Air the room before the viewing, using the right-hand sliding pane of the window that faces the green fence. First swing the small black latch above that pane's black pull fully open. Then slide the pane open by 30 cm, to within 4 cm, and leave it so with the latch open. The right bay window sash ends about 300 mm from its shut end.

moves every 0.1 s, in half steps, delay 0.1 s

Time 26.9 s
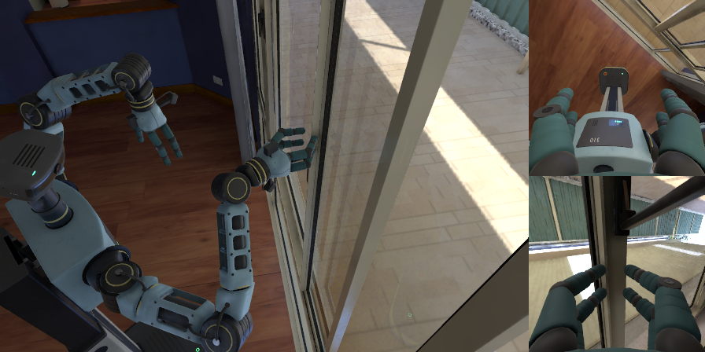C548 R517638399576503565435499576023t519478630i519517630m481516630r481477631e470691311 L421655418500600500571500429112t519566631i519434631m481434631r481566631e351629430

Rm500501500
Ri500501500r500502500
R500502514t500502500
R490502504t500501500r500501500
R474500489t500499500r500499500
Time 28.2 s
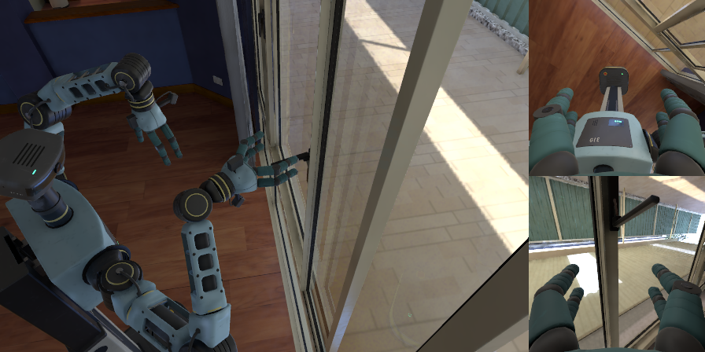C548 R498637387575503566434500575103t519440632i519559632m481559632r481439632e462687296 L421655418500600500570500429112t519566631i519434631m481434631r481566631e351629430

hold
hold
hold
hold
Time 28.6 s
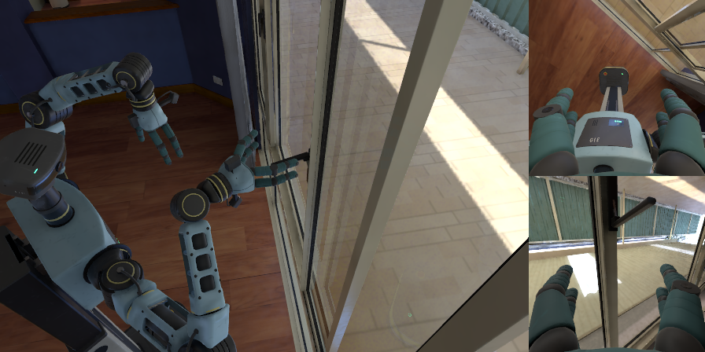C548 R497636387575503566434500575112t518433631i519566631m481566631r481434631e461687295 L421655419500600500571500429112t519566631i519434631m481434631r481566631e351629430

hold
hold
L496500500
R494496502
hold
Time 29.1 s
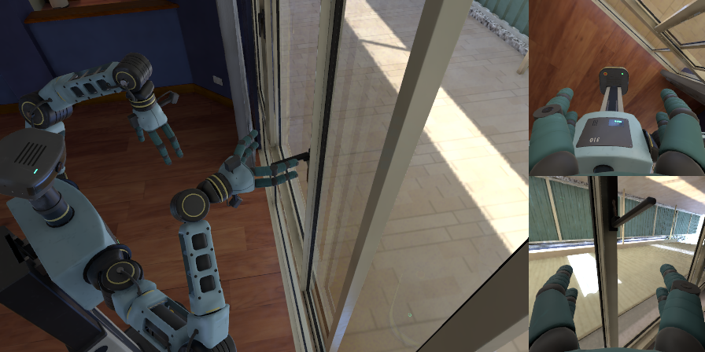C548 R497636387575503566434500575112t518433631i519566631m481566631r481434631e461687295 L421655419500600500571500429112t519566631i519434631m481434631r481566631e351629430

hold
hold
hold
hold
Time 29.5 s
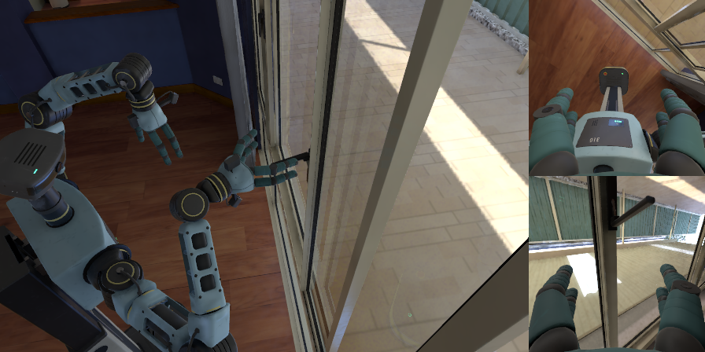C548 R497636387575503566434500575112t518433631i519566631m481566631r481434631e462687296 L421655419500600500571500429112t519566631i519434631m481434631r481566631e351629430

hold
hold
hold
hold
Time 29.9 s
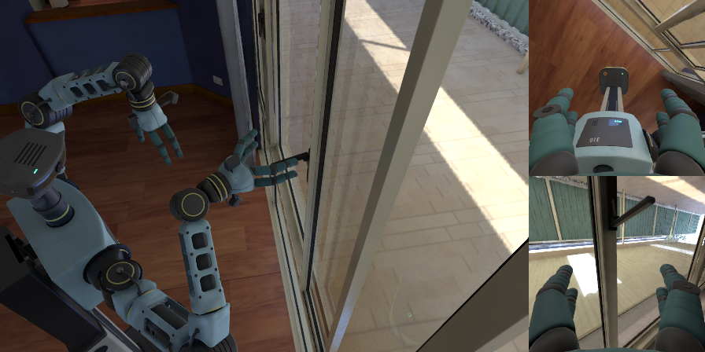C548 R497636387575503566434500575112t518433631i519566631m481566631r481434631e462687296 L421655419500600500571500429112t519566631i519434631m481434631r481566631e351629430

hold
hold
hold
hold
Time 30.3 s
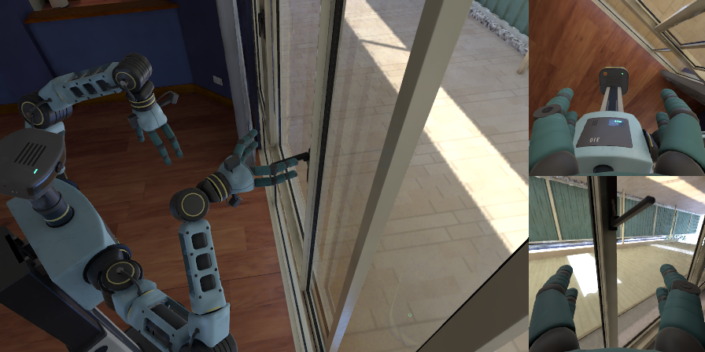C548 R497636387575503566434500575112t518433631i519566631m481566631r481434631e462687296 L421655418500600500571500429112t519566631i519434631m481434631r481566631e351629430

done
